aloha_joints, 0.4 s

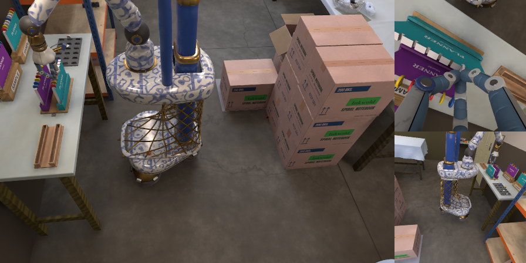R joints 2 19 20 114 -9 49 -67, 446 105 941, -1 -1 -100, 0 100 -1, 0, tips 0 -7 147, 7 4 147, -6 4 148. Torso joints 513. Base. Camera -14 1177 1915, -12 -58 -80, -99 13 6
[0.029, 0.331, 0.349, 1.991, -0.154, 0.857, -1.165, 0.00, 0.000, -0.007, 0.147, 0.007, 0.004, 0.147, -0.006, 0.004, 0.148, 0.513, 0.000, 0.000, 0.000]

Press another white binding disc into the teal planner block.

[0.024, 0.351, 0.344, 2.002, -0.164, 0.828, -1.156, 0.00, 0.000, -0.002, 0.145, 0.000, 0.000, 0.144, 0.002, -0.001, 0.144, 0.512, 0.000, 0.000, 0.000]
